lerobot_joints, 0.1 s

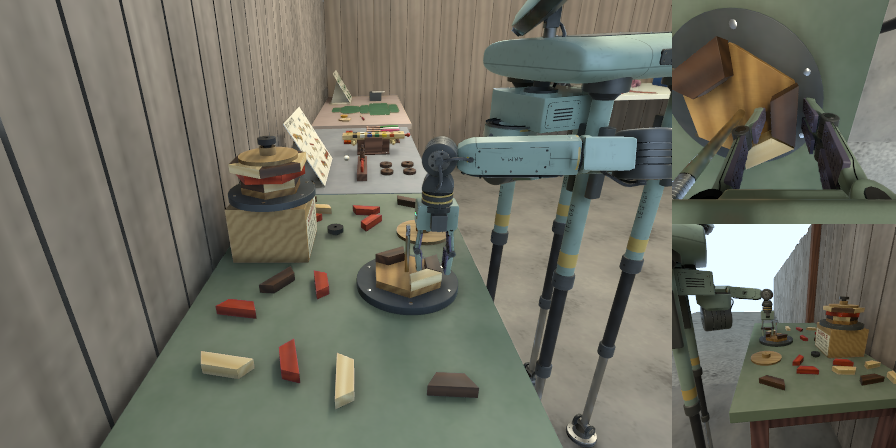R joints -99 106 80 130 72 87 78, 533 185 58, 0 0 -100, -94 34 0, 47. Torso joints 609. Base. Camera 943 905 531, -23 -88 -42, -96 27 -4
{"j1.pos": -98.7, "j2.pos": 105.8, "j3.pos": 80.5, "j4.pos": 129.6, "j5.pos": 71.9, "j6.pos": 86.9, "j7.pos": 77.9, "grip.pos": 39, "t1.pos": 608.5, "forward.pos": 0.0, "left.pos": 0.0, "turn_left.pos": 0.0}

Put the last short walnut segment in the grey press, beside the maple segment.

{"j1.pos": -98.9, "j2.pos": 106.9, "j3.pos": 77.9, "j4.pos": 128.6, "j5.pos": 69.4, "j6.pos": 88.5, "j7.pos": 78.5, "grip.pos": 39, "t1.pos": 608.6, "forward.pos": -0.1, "left.pos": 0.2, "turn_left.pos": 0.0}
